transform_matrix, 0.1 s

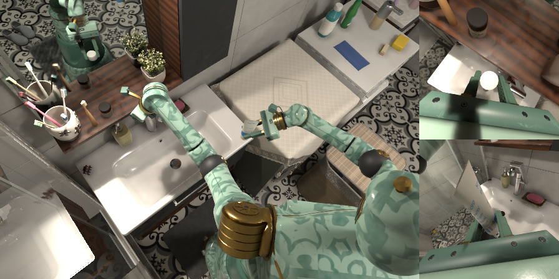R 431 160 1181, -18 85 -50, 98 21 0, 30. L 429 573 1234, 20 44 -88, 91 -41 0, 37. Camera -90 317 2157, 43 -2 -90, 10 -99 7
right matrix: -0.103 0.978 -0.181 0.431 0.491 0.209 0.846 0.160 0.865 -0.002 -0.501 1.181; gripper: 0.030
left matrix: 0.358 0.912 0.201 0.429 0.800 -0.410 0.438 0.573 0.482 0.004 -0.876 1.234; gripper: 0.037

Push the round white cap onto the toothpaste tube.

right matrix: -0.103 0.978 -0.183 0.431 0.491 0.210 0.845 0.161 0.865 -0.003 -0.502 1.181; gripper: 0.000
left matrix: 0.358 0.910 0.209 0.459 0.797 -0.415 0.438 0.600 0.486 0.010 -0.874 1.240; gripper: 0.029
